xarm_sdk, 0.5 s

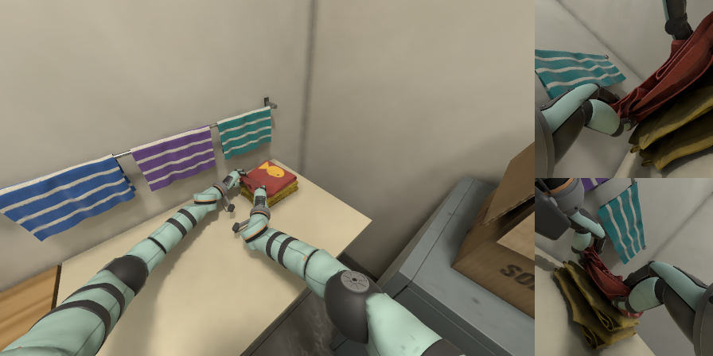R 674 189 799, 76 11 -64, 64 8 77, 4, tips 13 31 105, 18 48 106, 4 48 106. L 751 287 800, 73 -24 -64, -61 20 -77, 3, tips 16 -33 103, 18 -50 106, 3 -48 105. Base. Head 14 26. Camera 210 25 1282, 74 22 -63, 24 -97 -6
right.set_servo_cartesian([673.5, 188.5, 798.9, 130.0, -0.3, 97.7])
right.set_gripper_position(41)
right.move_thumb(12.8, 31.5, 104.7)
right.move_index(17.8, 48.1, 105.6)
right.move_middle(3.7, 47.9, 105.9)
left.set_servo_cartesian([750.5, 287.1, 800.3, -129.8, -0.1, -108.4])
left.set_gripper_position(32)
left.move_thumb(16.0, -33.3, 103.1)
left.move_index(18.4, -49.8, 105.9)
left.move_middle(3.3, -48.1, 105.4)
base.move(0.0, 0.0, 0.0)
head.move(14.2, 25.9)

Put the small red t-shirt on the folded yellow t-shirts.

right.set_servo_cartesian([673.4, 188.7, 798.8, 130.0, -0.3, 97.7])
right.set_gripper_position(316)
right.move_thumb(13.0, 16.6, 104.9)
right.move_index(17.8, 59.0, 105.5)
right.move_middle(3.6, 59.6, 105.8)
left.set_servo_cartesian([750.5, 287.4, 800.2, -129.8, -0.1, -108.4])
left.set_gripper_position(320)
left.move_thumb(11.9, -16.4, 105.0)
left.move_index(17.5, -58.9, 105.8)
left.move_middle(3.2, -59.9, 105.3)
base.move(-0.1, 0.1, 0.0)
